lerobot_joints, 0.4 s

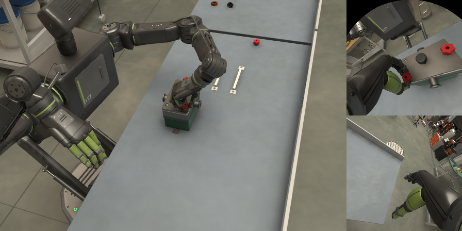R joints 138 69 -83 102 -83 106 -146, 378 -357 355, 0 0 -100, 100 0 0, 96, tips 15 -12 123, 21 106 124, 4 106 125, -13 107 122, -28 104 102. L joints 98 25 -86 76 132 -107 -98, 425 92 135, 0 1 -100, 93 36 0, 22, tips 17 -28 124, 24 -66 125, 6 -64 125, -10 -43 56, -22 -42 51. Torso joints 282. Base. Camera 916 -759 1092, -38 59 -72, 88 48 -7
{"right_j1.pos": 138.0, "right_j2.pos": 69.3, "right_j3.pos": -83.4, "right_j4.pos": 101.7, "right_j5.pos": -82.6, "right_j6.pos": 105.8, "right_j7.pos": -146.4, "right_grip.pos": 100, "right_thumb_x.pos": 15.0, "right_thumb_y.pos": -12.0, "right_thumb_z.pos": 123.1, "right_index_x.pos": 21.1, "right_index_y.pos": 105.6, "right_index_z.pos": 124.2, "right_middle_x.pos": 4.0, "right_middle_y.pos": 106.3, "right_middle_z.pos": 125.3, "right_ring_x.pos": -12.5, "right_ring_y.pos": 106.7, "right_ring_z.pos": 121.6, "right_little_x.pos": -28.1, "right_little_y.pos": 104.4, "right_little_z.pos": 102.2, "left_j1.pos": 98.1, "left_j2.pos": 24.6, "left_j3.pos": -85.9, "left_j4.pos": 76.2, "left_j5.pos": 132.4, "left_j6.pos": -107.1, "left_j7.pos": -97.5, "left_grip.pos": 23, "left_thumb_x.pos": 16.5, "left_thumb_y.pos": -27.5, "left_thumb_z.pos": 123.9, "left_index_x.pos": 24.1, "left_index_y.pos": -65.6, "left_index_z.pos": 124.9, "left_middle_x.pos": 6.1, "left_middle_y.pos": -63.6, "left_middle_z.pos": 125.1, "left_ring_x.pos": -10.1, "left_ring_y.pos": -43.0, "left_ring_z.pos": 56.0, "left_little_x.pos": -21.7, "left_little_y.pos": -41.7, "left_little_z.pos": 51.2, "t1.pos": 282.3, "forward.pos": 0.0, "left.pos": 0.0, "turn_left.pos": 0.0}

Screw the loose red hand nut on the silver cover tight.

{"right_j1.pos": 137.9, "right_j2.pos": 69.2, "right_j3.pos": -83.5, "right_j4.pos": 101.8, "right_j5.pos": -82.6, "right_j6.pos": 105.6, "right_j7.pos": -146.2, "right_grip.pos": 100, "right_thumb_x.pos": 14.9, "right_thumb_y.pos": -12.0, "right_thumb_z.pos": 123.1, "right_index_x.pos": 21.1, "right_index_y.pos": 105.6, "right_index_z.pos": 124.3, "right_middle_x.pos": 3.9, "right_middle_y.pos": 106.3, "right_middle_z.pos": 125.3, "right_ring_x.pos": -12.6, "right_ring_y.pos": 106.7, "right_ring_z.pos": 121.6, "right_little_x.pos": -28.2, "right_little_y.pos": 104.3, "right_little_z.pos": 102.2, "left_j1.pos": 110.2, "left_j2.pos": 13.6, "left_j3.pos": -105.8, "left_j4.pos": 71.8, "left_j5.pos": 135.2, "left_j6.pos": -115.7, "left_j7.pos": -137.7, "left_grip.pos": 7, "left_thumb_x.pos": 18.7, "left_thumb_y.pos": -58.7, "left_thumb_z.pos": 111.1, "left_index_x.pos": 21.2, "left_index_y.pos": -48.1, "left_index_z.pos": 119.0, "left_middle_x.pos": 5.8, "left_middle_y.pos": -48.0, "left_middle_z.pos": 118.5, "left_ring_x.pos": -10.3, "left_ring_y.pos": -42.4, "left_ring_z.pos": 56.3, "left_little_x.pos": -21.1, "left_little_y.pos": -40.9, "left_little_z.pos": 51.7, "t1.pos": 283.3, "forward.pos": 0.3, "left.pos": 0.0, "turn_left.pos": 0.0}
